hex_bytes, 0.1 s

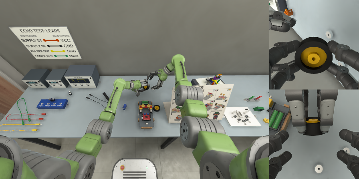R 137 636 563, -58 81 -3, -34 -21 92, 74, tips 19 -45 147, 18 45 147, -18 44 147, -18 -45 147. L 87 659 548, 74 55 39, -58 81 -4, 37, tips 19 26 146, 18 -27 146, -18 -27 146, -18 26 146. Base. Head 0 52. Camera 1601, 0 79 62, 100 0 0

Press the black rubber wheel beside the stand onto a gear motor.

8027FF8718008008006A0800800800800800800800800800800800800800800800800800800D39800800800800800800800800800800800800800800800800800
